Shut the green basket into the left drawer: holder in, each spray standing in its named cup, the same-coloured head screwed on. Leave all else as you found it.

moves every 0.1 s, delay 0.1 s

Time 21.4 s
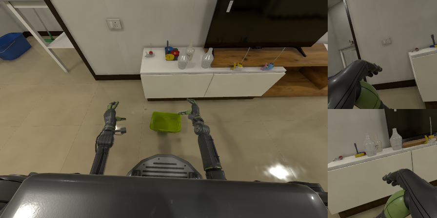C555 R529658365446559560546462580096t515488623i521606624m504606625r487607622l472604602e551631242 L423652351508566574532569435096t515512623i521394624m504394625r487393622l472396602e433630226

R458489524510488475500e499496529 L478485526498492523500
R458487522511488475500e501495529 L483488519498494517500
R460486520512488475500e498494528 L490492512499496511500
R459485518513488475500e496492527 L495495506500498505500
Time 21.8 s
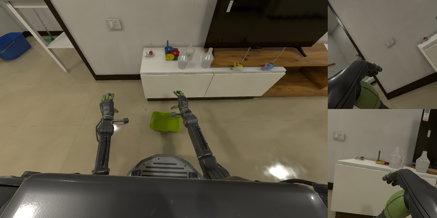C555 R513654373457567561517439578096t515488623i521606624m504606625r487607622l472604602e550629251 L415647359484567572518574435096t515512623i521394624m504394625r487393622l472396602e437631234

R463486515512489477500
R468487512511490480500 L500499500500500501500
R477489509509492484500
R485493506506494490500
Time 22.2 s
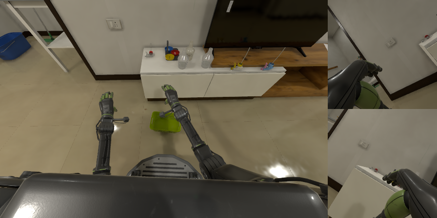C555 R500646381471567568480426565096t515488623i521606624m504606625r487607622l472604602e549624264 L417645362482567572516574435096t515512623i521394624m504394625r487393622l472396602e440630237

R492496503503497495500
R498498501501499498500
R500499500
hold
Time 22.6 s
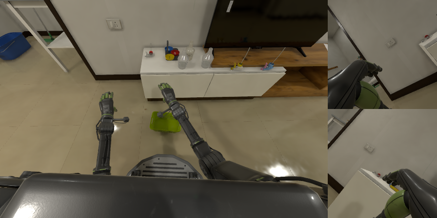C555 R498645382473567569475426562096t515488623i521606624m504606625r487607622l472604602e549623266 L417645362482567572516574435096t515512623i521394624m504394625r487393622l472396602e440630237

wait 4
L501499500
hold
hold
hold
B502498498
B509491495
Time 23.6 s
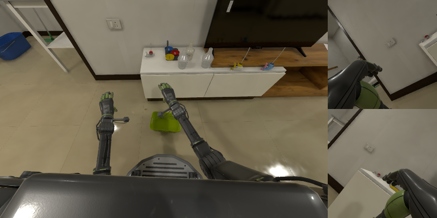C555 R498645382472567569475426562096t515488623i521606624m504606625r487607622l472604602e549623266 L417645362482567572516574435096t515512623i521394624m504394625r487393622l472396602e440630237

B517483489
B525474484
R501501501 L501499501 B532467479
B538461476
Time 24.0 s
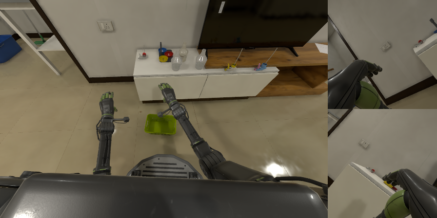C555 R499644382473567569476426562096t515488623i521606624m504606625r487607622l472604602e547623265 L418644363483567572516574435096t515512623i521394624m504394625r487393622l472396602e438629236

B542457473
B544454472
B545454471
B543455472
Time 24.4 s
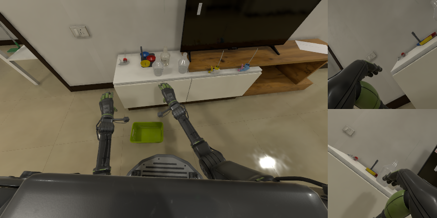C555 R506645388473567569476426562096t515488623i521606624m504606625r487607622l472604602e556623271 L425645369482567572515574435096t515512623i521394624m504394625r487393622l472396602e446629243

B541457473
B537461476
B532467479
B525475484
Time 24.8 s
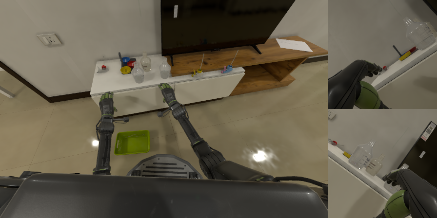C556 R501644383474567569477426563096t515488623i521606624m504606625r487607622l472604602e550622266 L420644365483567572514574435096t515512623i521394624m504394625r487393622l472396602e440629239

B517483489
B509491495
hold
hold
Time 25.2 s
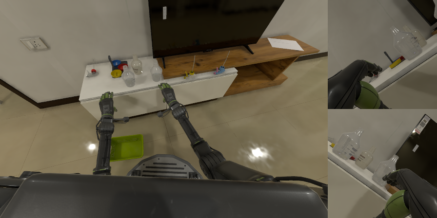C555 R499642386472567569475426562096t515488623i521606624m504606625r487607622l472604602e550620269 L418642366482567572516574435096t515512623i521394624m504394625r487393622l472396602e440626241

hold
hold
hold
R500500500 L500500500
R500504500e500505500 L500504500e500505500
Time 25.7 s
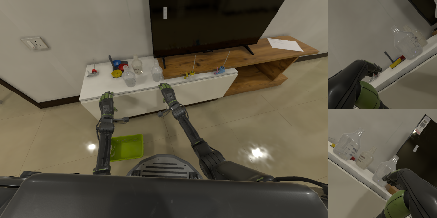C556 R499648381472567569475426562096t515488623i521606624m504606625r487607622l472604602e552626265 L419648360481567572517574435096t515512623i521394624m504394625r487393622l472396602e442633236

R501510500e500510500 L500509500e500510500
R501511500e501512500 L501511500e500512500
R500505500e501507500 Le500507500
hold
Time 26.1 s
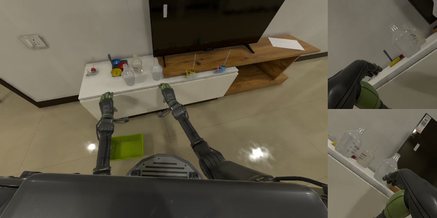C556 R496643382472567569475426562096t515488623i521606624m504606625r487607622l472604602e548621266 L416643362481567572516574435096t515512623i521394624m504394625r487393622l472396602e439628237

L500499500
hold
hold
R500503504 L499502504
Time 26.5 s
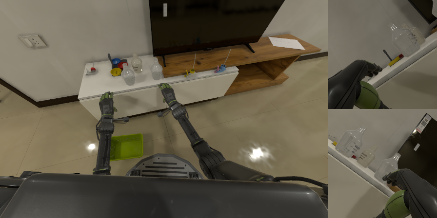C555 R498644385472567569475426562096t515488623i521606624m504606625r487607622l472604602e550622269 L417644364481567572517574435096t515512623i521394624m504394625r487393622l472396602e441628239

R498506508 L498505508
R496508512 L497508512
R496510515 L496510514
R496511514 L495511513
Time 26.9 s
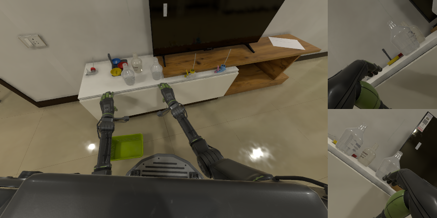C555 R497646388472567569475426562096t515488623i521606624m504606625r487607622l472604602e547620272 L416646367481567572517574435096t515512623i521394624m504394625r487393622l472396602e441628243

R498510511e493491515 L496510511
R499509507 L498509508
R500509505 L500509504
R499508504 L499510505
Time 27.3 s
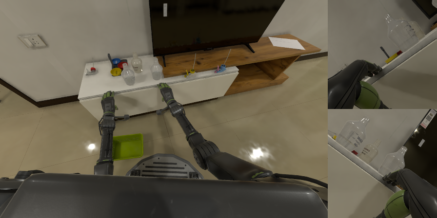C555 R496651393471567569475425562096t515488623i521606624m504606625r488606622l472604602e544616278 L415650372481566573516575436096t515512623i521394624m504394625r487393622l472396602e442628248

R498508506 L498511507
R498508507 L498513508
R498511507m500502500r499503500e500491514 L498516508m500502503
R498515507m500503500 L498520508
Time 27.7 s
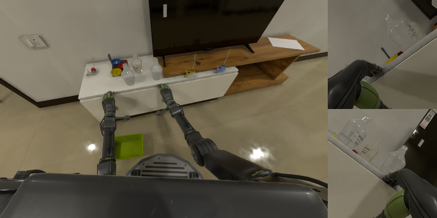C555 R495653394471565571476424560096t515488623i521606624m504604625r488604622l472604602e541614282 L414651374480563575515578439096t515512623i521394624m504391623r487393622l472396602e445628252

R499519505r499504499 L498525507
R499523503m499502501r498504499 L499530505m501506505
R500526502i500497501 L499532505m501510507
R500527500m499497503 L499528505m501515507
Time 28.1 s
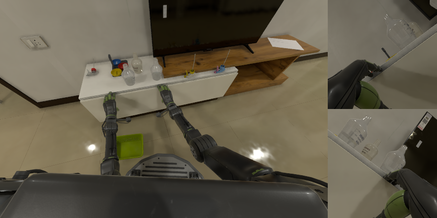C555 R494657393472562574477421557096t515488623i521610622m504610623r488609621l472604602e539614283 L414657372479560577514580442096t515512623i521394624m504381620r487393622l472396602e447630252

R501526499i500491503m500494504r499497502e505497506 L499526504m501521508
R501524497i500487505m500491505r499494503e508502500 L499524502i500506503m500526509
R502523496i500485506m500487506r499491503 L500522500i500508503m500530509r500505502
R502522494i500482507m500484506r499490504 L500521498i500511504m501535509r500507502
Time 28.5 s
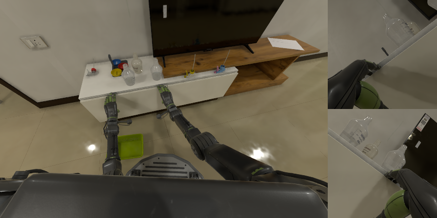C555 R495659392471560575477420556096t515488623i521616620m504617622r487616619l472604602e540613284 L414659371479558579514581443096t515512623i521387621m504373619r487388620l472396602e448630252

R502521492i500479508m500481506r500487504 L501520496i500513505m501539509r500508503
R503520490i500478508m501479506r500486504 L501519494i500514505m501542509r500509503
R503519489i500477508m501477505r501486504 L502518491i500515505m501545508r501510503
R504518487i500477507m501477504r501485504e512511485 L503517488i500514505m501546507
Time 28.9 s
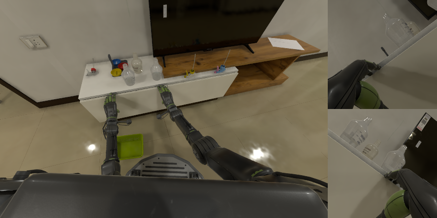C555 R495656392470561573477421557096t515488623i521613621m503616624r486613620l472604602e543614283 L415657372480560577514580442096t515512623i521389622m504374620r487390621l472396602e448628252

R504517485i500477507m501477503e513512484 L503514488i500516505m501533502r501510503
R505516485i500479506m501477502r501487503 L503512487i500515505m501532501r501509502
R503508488i500508498m501474502r501493502 L502507488i500506502m500532500r500501500
R503499490i500515496m501480501r500506499 L502501489i500494498m500533500r500496499
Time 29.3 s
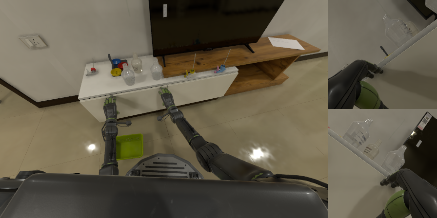C555 R497657388471564571475423559096t515488623i521589628m504611625r487599624l472604602e547618277 L416656367480563575515578439096t515512623i521403627m505389625r488399623l472396602e448628246

R501482494i500515496m500509499r500509498 L502484494i500491497m500489500r499494499
R502481495i500508498m500515499r500507498 L502481495m500480501
R501481497m500513499 L501481497m500479500
R500483499i500501500 L501483499m499487498
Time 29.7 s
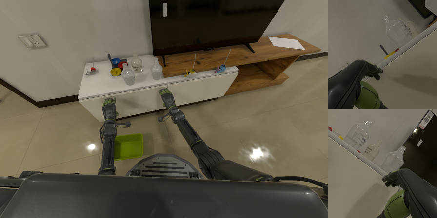C555 R498652383472567569475426562096t515488623i521605624m504602626r487606622l472604602e549622269 L417652363481567572516574435096t515512623i521399626m504404627r487394622l472396602e445628239

R500488499m500503499 L501488499
R500493500 L500493500m500496499
hold
hold
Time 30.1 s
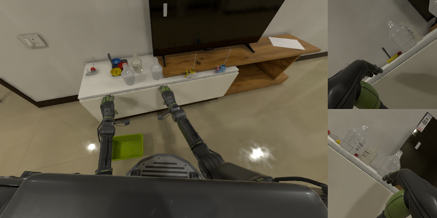C555 R498648383472567569475426562096t515488623i521605624m504606625r487606622l472604602e549622268 L417648362481567572517574435096t515512623i521399626m504394625r487393622l472396602e443628238

hold
hold
R499500505 L499500505
R498500510 L498500510
R496501516 L496501516
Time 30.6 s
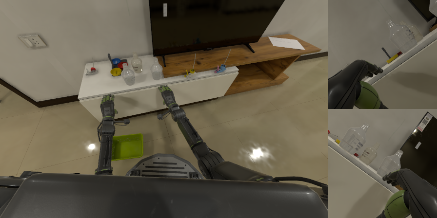C555 R497648384472567569475426562096t515488623i521606624m504606625r487606622l472604602e549622269 L417648364481567572517574435096t515512623i521399626m504394625r487393622l472396602e443628239

R496502518 L495502518
R496504517 L496503516
R496506512 L498505512
R498507507e501491514 L498507508
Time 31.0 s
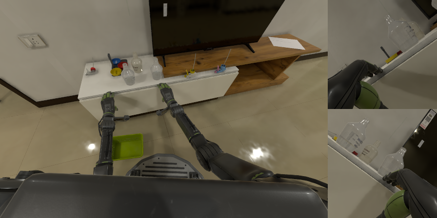C555 R495650392472567569475426562096t515488623i521606624m504607625r487606622l472604602e546617279 L415650371481567572517574435096t515512623i521399626m504395625r487393622l472396602e442628248

R500508505e503493512 L499508505
R500508505 L499508506
R499508507m499501500r499502500 L498509507m499495500
R498509507 L498511508m499494500r500501500
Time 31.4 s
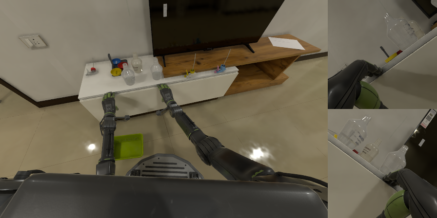C555 R495652394472565570475424560096t515488623i521606624m505604625r488604622l472604602e546614283 L415652373480565574516576437096t515512623i521399626m504398625r487392621l472396602e444628251

R498513507r499504499 L498515508m499493500
R499516506m499503501e500488515 L498519507m499492500
R499521504r498505499e499487517 L498523506r500505502
R500526503e495485517 L499527505i500496499m500492500r500508503
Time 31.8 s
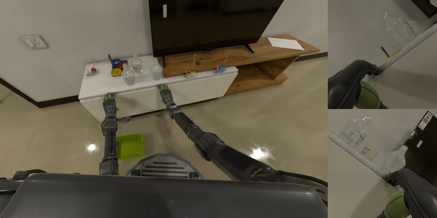C555 R494654395471562573477422558096t515488623i521608623m504608624r488607621l472604602e545612287 L414654374479562576515578440096t515512623i521397625m504396625r487386619l472396602e446628253

R500529502 L499530504i500497499r500511504
R501529501i501493503m500495504r499498501 L499530503m500495501
R501528499i501489505m500492505r499495502 L500529501i500503501m500498502r500517505
R502527497i501485506m500488506r500492503 L500525500i500509504m500504504r500511503
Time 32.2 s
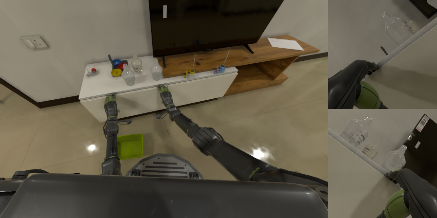C555 R494659392471559575478419555096t515488623i521616620m503617622r487616619l472604602e542611288 L414660372479559578514580442096t515512623i521385620m504385622r487386619l472396602e447630253

R502526496i501483507m501485506r500490503 L500524498i500512505m500507505r501513504
R503525494i501480508m501481507r500488504e513507495 L501523496i501514506m500510505
R503524492i500477508m501478506r500486505 L501522495i500517506m500513505r501516505
R503523490i500476509m501476506r501484505 L502520493i500519507m501516505r501518505
